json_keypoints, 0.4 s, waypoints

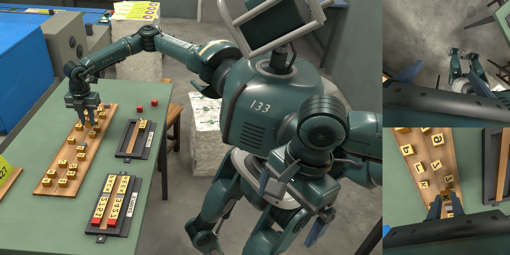R 426 -482 962, -2 1 -100, -83 55 2, 23. L 223 273 1192, 0 0 -100, 0 -100 0, 110. Base. Camera 548 459 1639, -41 -67 -62, -87 50 4
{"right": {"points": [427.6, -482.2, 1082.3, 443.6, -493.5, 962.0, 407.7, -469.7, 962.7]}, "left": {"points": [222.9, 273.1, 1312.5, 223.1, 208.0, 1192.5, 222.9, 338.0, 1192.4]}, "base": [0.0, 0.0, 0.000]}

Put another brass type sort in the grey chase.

{"right": {"points": [327.3, -438.0, 1078.2, 342.1, -447.0, 958.3, 314.6, -428.6, 958.1]}, "left": {"points": [223.0, 273.2, 1312.5, 223.2, 208.1, 1192.5, 223.0, 338.1, 1192.4]}, "base": [0.2, 0.1, 0.000]}
